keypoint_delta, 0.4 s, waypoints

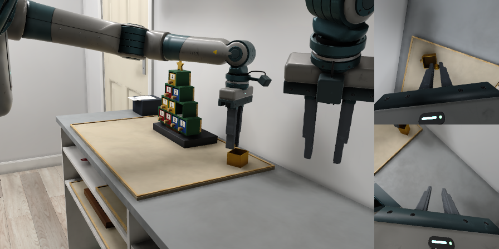R 232 189 548, 16 93 34, 91 0 -42, 34. L 142 317 966, -2 100 -1, -54 -2 -84, 18. Base. Camera 395, 1 26 96, 100 -3 0

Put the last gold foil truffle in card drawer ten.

R500499500 L520505510507501507503499498 B500500500
